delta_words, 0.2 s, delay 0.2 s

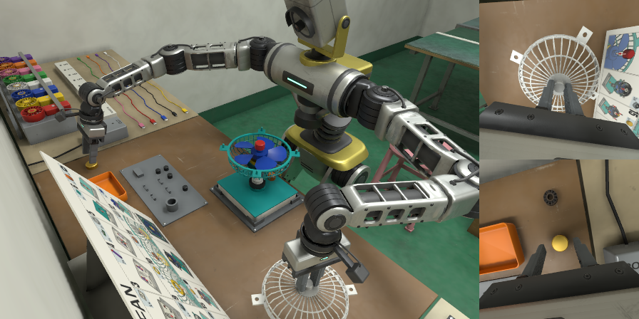R -476 671 869, -23 96 -18, -62 0 78, 54. L 148 595 373, 0 100 -1, -93 0 -38, 21. Base. Camera 718, 1 62 79, 100 -2 0

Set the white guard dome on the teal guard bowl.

L left 16 up 74 away 92 ccw 20 close 21 B500500500
